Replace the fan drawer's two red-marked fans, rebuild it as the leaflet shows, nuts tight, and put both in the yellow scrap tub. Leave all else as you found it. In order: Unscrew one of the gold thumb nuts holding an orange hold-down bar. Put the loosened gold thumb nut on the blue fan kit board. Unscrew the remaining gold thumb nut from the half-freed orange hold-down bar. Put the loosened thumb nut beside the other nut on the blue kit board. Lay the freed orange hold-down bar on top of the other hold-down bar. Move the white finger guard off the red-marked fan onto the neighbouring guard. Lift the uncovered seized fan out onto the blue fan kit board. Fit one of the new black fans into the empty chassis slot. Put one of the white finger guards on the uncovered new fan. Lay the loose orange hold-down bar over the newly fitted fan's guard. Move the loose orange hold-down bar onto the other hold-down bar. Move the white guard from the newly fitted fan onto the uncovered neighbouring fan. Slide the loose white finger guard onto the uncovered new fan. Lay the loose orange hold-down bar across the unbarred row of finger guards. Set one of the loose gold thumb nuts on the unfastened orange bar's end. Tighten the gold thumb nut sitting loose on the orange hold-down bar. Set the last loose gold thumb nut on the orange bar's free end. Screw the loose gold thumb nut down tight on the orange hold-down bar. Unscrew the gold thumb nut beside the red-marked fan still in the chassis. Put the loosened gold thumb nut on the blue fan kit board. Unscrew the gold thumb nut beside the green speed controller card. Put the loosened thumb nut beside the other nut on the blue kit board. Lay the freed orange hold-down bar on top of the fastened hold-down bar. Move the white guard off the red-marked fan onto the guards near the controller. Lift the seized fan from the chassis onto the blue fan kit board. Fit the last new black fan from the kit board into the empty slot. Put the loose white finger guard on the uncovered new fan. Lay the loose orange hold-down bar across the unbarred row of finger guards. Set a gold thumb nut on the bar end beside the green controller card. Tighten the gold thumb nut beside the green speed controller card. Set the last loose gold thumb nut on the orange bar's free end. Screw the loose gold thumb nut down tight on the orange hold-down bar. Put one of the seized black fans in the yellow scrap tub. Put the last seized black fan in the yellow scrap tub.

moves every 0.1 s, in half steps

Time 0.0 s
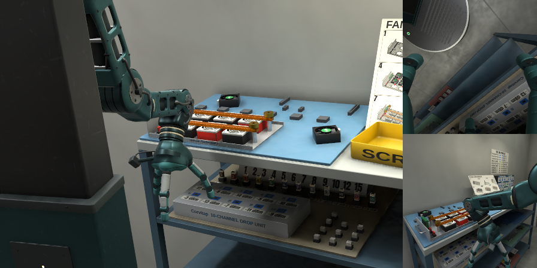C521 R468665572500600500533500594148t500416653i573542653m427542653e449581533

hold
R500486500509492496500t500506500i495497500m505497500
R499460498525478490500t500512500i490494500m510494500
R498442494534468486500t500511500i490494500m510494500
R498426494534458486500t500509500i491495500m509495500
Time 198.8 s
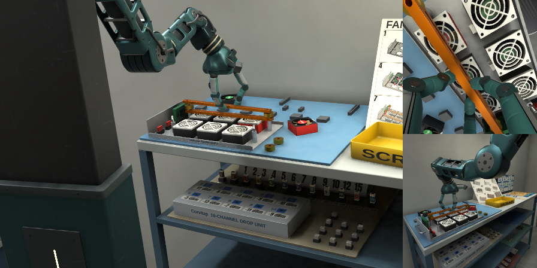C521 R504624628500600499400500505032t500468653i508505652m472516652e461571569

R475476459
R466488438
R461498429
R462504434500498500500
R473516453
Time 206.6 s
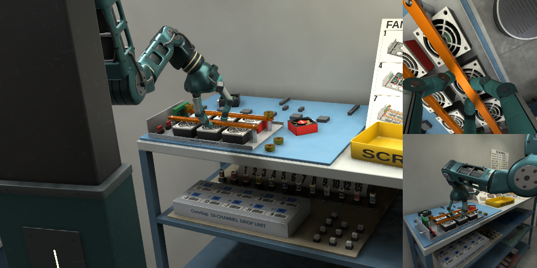C521 R494630611508599507400508505032t500468653i508504651m472516652e450581546

R503504500
R501504502
hold
R500502500
hold
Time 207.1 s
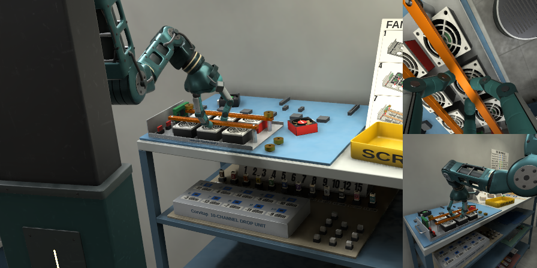C521 R494630611508599507400508505032t500468653i508505651m472516652e450581546

hold
Rt500490500i509505500m491505500
Rt500481499i510505499m485509499
Rt500476498i510506499
R500502500t500489499i511507500m490506499
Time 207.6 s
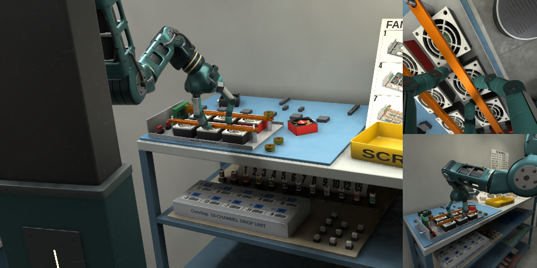C521 R494630611508599507400508504058t500451653i515509650m460523651e450581546

Rt500503500i505503501m500500501
Rt500510501i503502503m505497501
Rt500509501i500500504
Rt500505500i498499503
Ri499499503
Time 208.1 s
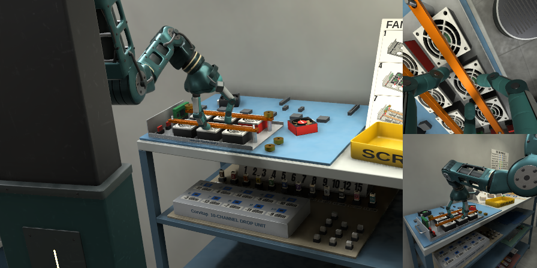C521 R494630611508599507400508504055t500457653i518510652m462522652e450581546

R501504502i501500503
Ri504502503
Ri507504502
R501502502i510506501
R500488500i512507500
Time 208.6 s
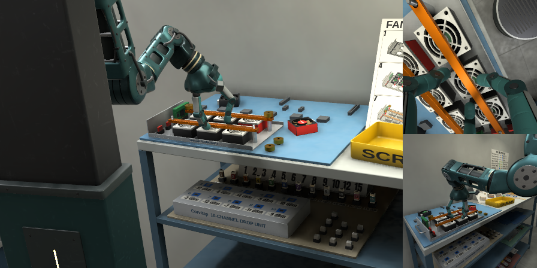C521 R494629611508599507400508504056t500458653i520512653m463522652e450581546

R500470500i512507499
R500454500i502501499
R500448500i495497499
R500452500i492495500
R500462500
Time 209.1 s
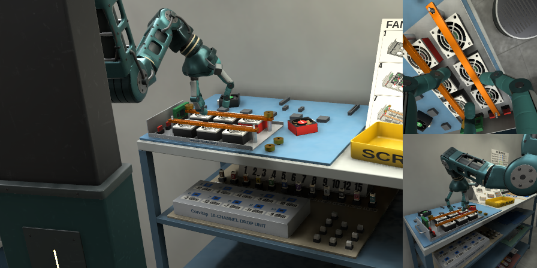C521 R494618611508599507400508504057t500458653i522513652m463522652e451581548

R500478500i496498500
hold
hold
hold
B497500505
B490500519
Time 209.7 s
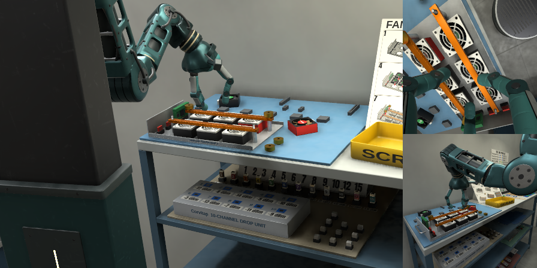C521 R494616611508599507400508504055t500458653i519511652m463522652e451581548

B481499538
R495498496 B473499556
B470498563
B470498561
B475499551
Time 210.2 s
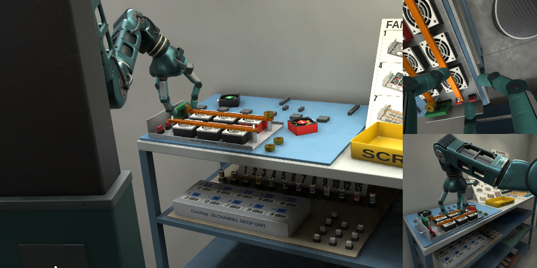C521 R470616607507599508401508487055t500458653i519511652m463522652e440581538

B484499533
hold
R506504509
hold
R501500502
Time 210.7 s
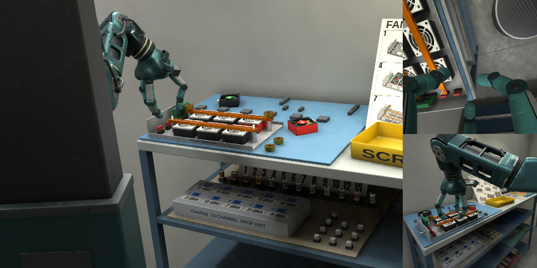C521 R463617606506599508402508481055t500458653i519511652m463522652e437581534

hold
hold
hold
hold
hold
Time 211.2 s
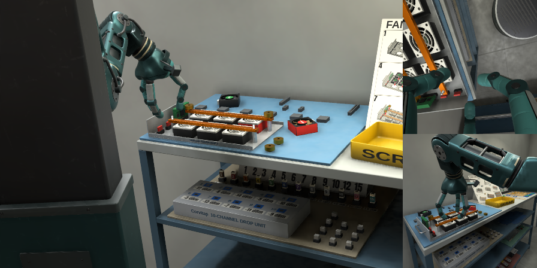C521 R464616605506599509402508481055t500458653i519511652m463522652e437581534

hold
R528500489501508502500t500501500i504502500
R559498476499518503500t500507500m505497500
R588498467498526505500t500512500m510494500
R602500463498532505500t500512500m510494500
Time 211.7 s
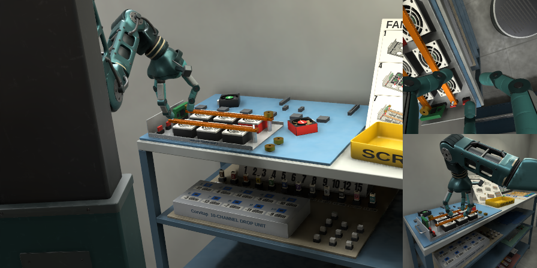C521 R474616601505600507401506492050t500464653i522513652m467519652e440580534

R610502462498534505500t500506500m510494500
R610500462497534503500t500506500m504498500
R609498460496532502500m504498500
R608498458496532502500t500504499i496498499m503498499
R609500460497534503500t500509497i488493496m511493496
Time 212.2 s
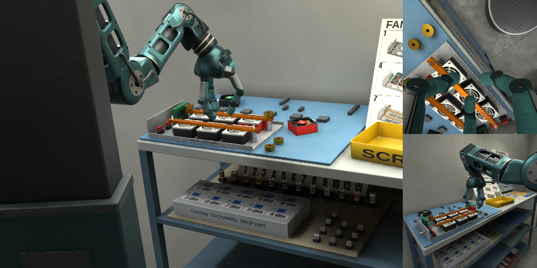C521 R503616590502600504402502522037t500474653i522513652m476514652e451578538

R607502461495534504500t500499500i501500500m501499500
R600512464494530502500t500498501
R589526468496526502500
R562544477498520501500m498501501
R533556486499512498500
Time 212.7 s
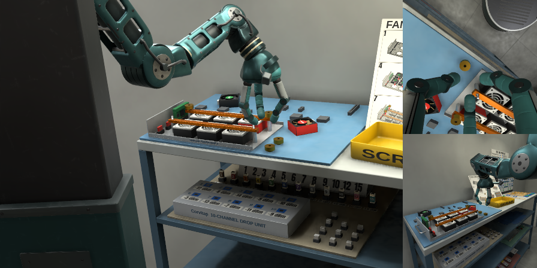C521 R527622581499600500411499546035t500474653i522513652m478513652e466572542

R513560495
R504554498
R498532501
R498512501500500500500
hold
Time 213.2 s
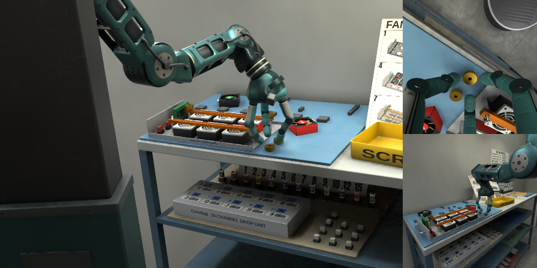C521 R529632581500600500412500548036t500474653i523513652m477513652e466571542

hold
R500512500
R500524500
R500528500
R500526500
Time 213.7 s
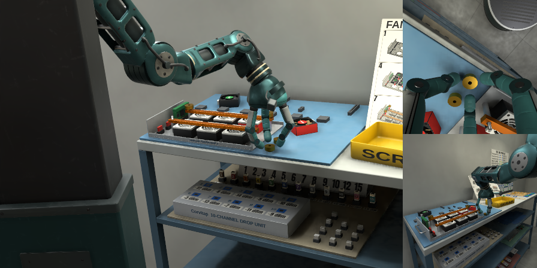C521 R529636581500600500412500548036t500474653i523513652m477513652e467571543

R498518501
hold
hold
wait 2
Rt500503500i498499500m502499500
Rt500505500i497498500m504498500
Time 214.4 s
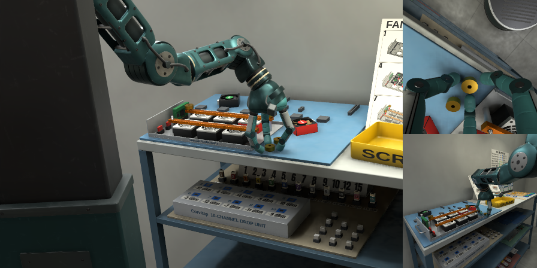C521 R529639581500600500412500548035t500474653i523513652m478513652e467571543

Rt500505500
Rt500505500i496498500m504498500
Rt500505500i496498500m504498500
Rt500505500m504498500
Rt500506500i496498500m504498500
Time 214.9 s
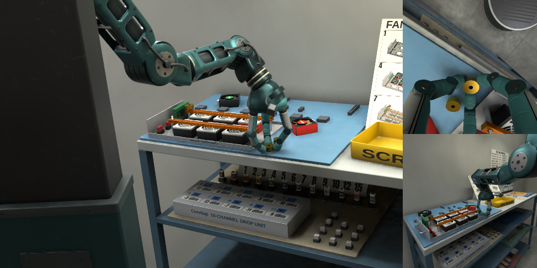C521 R529638581500600500412500548023t500482653i518510652m483510653e467571543

Rt500502499i499500499m501499499
R500500500t500506496i493496496m507496496
Rt500511494i487493493m514492492
Rt500514493i484491492m517490491
Rt500513494
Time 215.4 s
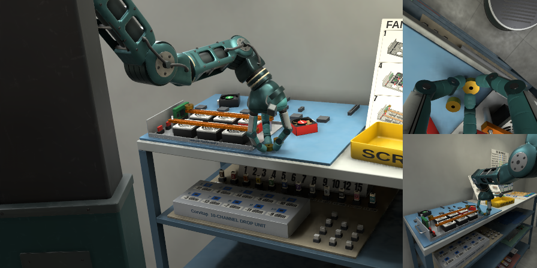C521 R529639581500600500412500548019t500484652i516509651m484509652e467571543

Rt500512494
hold
R500494500
R500472500
R498450501
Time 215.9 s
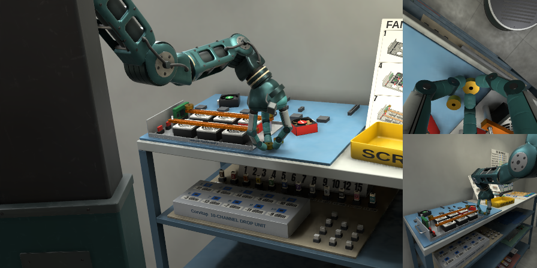C521 R529638581500600500412500548019t500484652i516509651m484509652e467571543

R489438509500492500500
R475438519498482501500
R457448533498468501500
R440462548500456500500
R423478561500444500500
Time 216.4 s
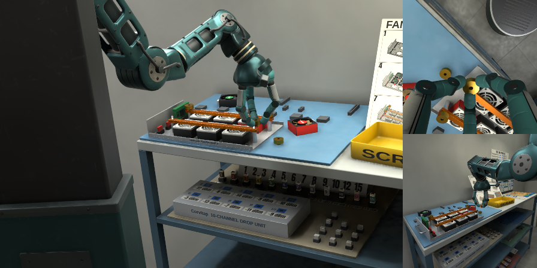C521 R520622587500600500404500528019t500484652i516509651m484509652e461573542

R413488568500436500500
R410496571500432500500
R410500571501432502500
R410500571501432502500
R410500571501432502500
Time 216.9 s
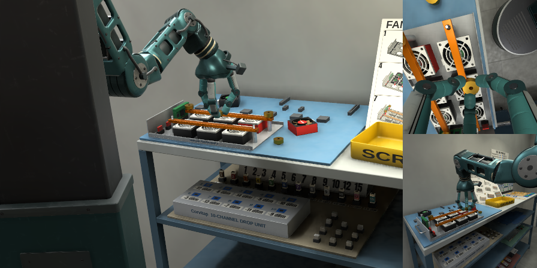C521 R497621606501600499405500468019t500484652i516509651m484509652e451576543

R410500571501432502500
R410500571501432502500
R410500571501434502500
R416502569503436501500i485493493
R433510553503448501500i485493493
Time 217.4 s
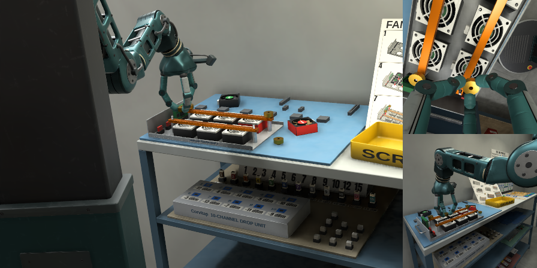C521 R474621624501600499441500419019t500484652i516509651m484509652e445575548

R454516536501466502500i485493493m517490491
R479514517501484502500i485493493
R493508505i485493493
Ri485493492
Ri485493492
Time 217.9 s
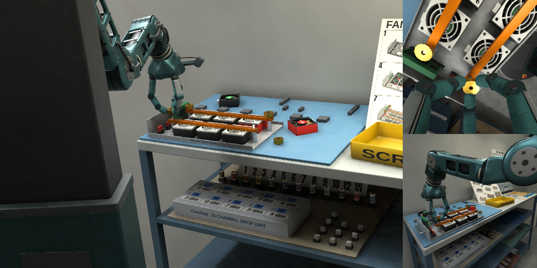C521 R467624629500600500455500411019t500484652i516509652m484509652e444574550

R502500499i485493492
Ri485493492
Ri485493492
R501500502i485493492
R502502504500498500500i485493492
R502506504i485493492
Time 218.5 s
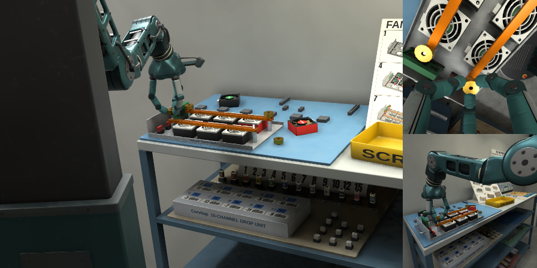C521 R468624630500600500455500411019t500484652i516509652m484509652e444574550

R501508502i485494492
R500510500i485494492
R499510498i485494492
R499510498t500511495i485494493
R499512498i485494493
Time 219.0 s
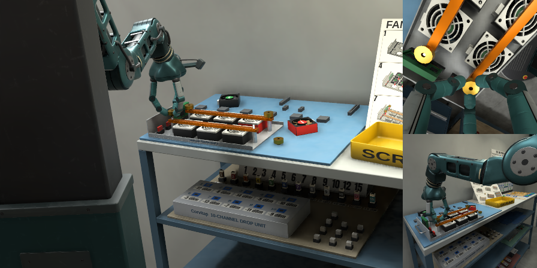C521 R468625630500600500455501411019t500484652i516509651m484509652e444574550

Ri485494493
Ri485494493
Ri485494493
Ri485494493
R499510498i485494493
R499498498i485494493
